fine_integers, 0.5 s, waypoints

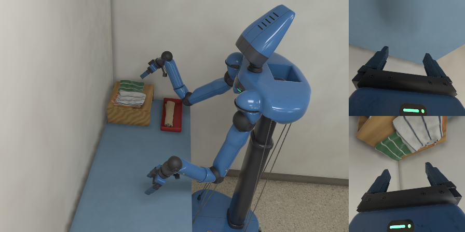R 629 -454 1194, 60 -27 -75, 40 92 -1, 94. L 525 353 985, 53 -12 -84, 0 99 -14, 94. Base. Camera 468 1460 2245, -3 -81 -59, -100 -3 9
62935,-45394,119366,4916,23759,-1999,9394,52513,35299,98502,-467,25763,-1800,9362,0,0,0

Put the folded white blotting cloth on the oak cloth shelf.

60675,-46565,119873,5188,23648,-1935,9394,52544,35295,98466,-471,25761,-1793,9361,-2,-1,-2
